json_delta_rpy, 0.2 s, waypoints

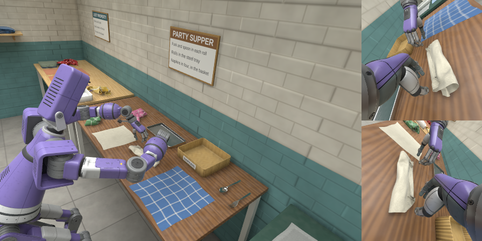R 651 -79 69, 17 -3 -99, 25 97 1, 36, tips 15 21 124, 21 72 126, 4 72 125, -13 73 122. L 621 126 71, 7 3 -100, -46 89 -1, 36, tips 15 -22 124, 21 -72 126, 4 -72 125, -13 -73 122. Base. Camera -7 -1060 937, 57 68 -46, 79 -61 7

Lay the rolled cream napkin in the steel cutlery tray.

{"right": {"position": {"x": -1.6, "y": -6.1, "z": 6.9}, "rotation": {"roll": 0.8, "pitch": 2.1, "yaw": -8.0}, "thumb": {"thumb_x": -0.2, "thumb_y": -0.7, "thumb_z": 0.3}, "index": {"index_x": -0.2, "index_y": 0.3, "index_z": -0.1}, "middle": {"middle_x": 0.0, "middle_y": 0.1, "middle_z": 0.0}, "ring": {"ring_x": 0.2, "ring_y": -0.5, "ring_z": 0.1}}, "left": {"position": {"x": -1.3, "y": 7.0, "z": 6.0}, "rotation": {"roll": -0.5, "pitch": 0.5, "yaw": 8.5}, "thumb": {"thumb_x": -0.1, "thumb_y": -0.1, "thumb_z": 0.0}, "index": {"index_x": 0.0, "index_y": -0.3, "index_z": 0.0}, "middle": {"middle_x": -0.1, "middle_y": 0.4, "middle_z": 0.3}, "ring": {"ring_x": 0.3, "ring_y": 0.4, "ring_z": -0.3}}}
